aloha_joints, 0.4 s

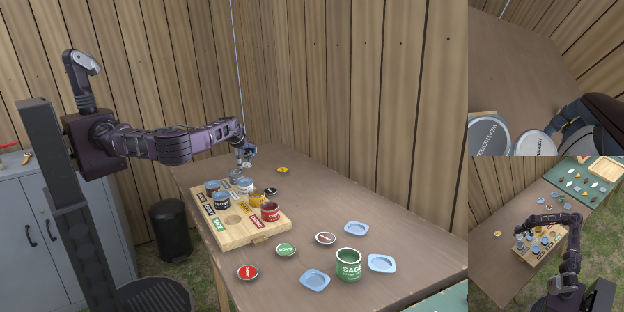R joints 110 81 -114 110 87 -47 7, 473 -319 926, 0 0 -100, 92 38 1, 34, tips 12 7 104, 13 71 105, 5 37 59, -8 34 52, -18 34 48. Torso joints 604. Base. Camera -158 -1182 1374, 52 77 -36, 79 -59 -12
[1.913, 1.411, -1.996, 1.913, 1.512, -0.825, 0.129, 0.42, 0.012, 0.007, 0.104, 0.013, 0.071, 0.105, 0.005, 0.037, 0.059, -0.008, 0.034, 0.052, -0.018, 0.034, 0.048, 0.604, 0.000, 0.000, 0.000]

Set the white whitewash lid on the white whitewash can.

[1.907, 1.623, -1.966, 1.932, 1.612, -0.880, -0.127, 0.24, 0.012, 0.010, 0.105, 0.013, 0.069, 0.106, 0.005, 0.037, 0.060, -0.008, 0.034, 0.053, -0.018, 0.034, 0.048, 0.604, 0.000, 0.000, 0.000]
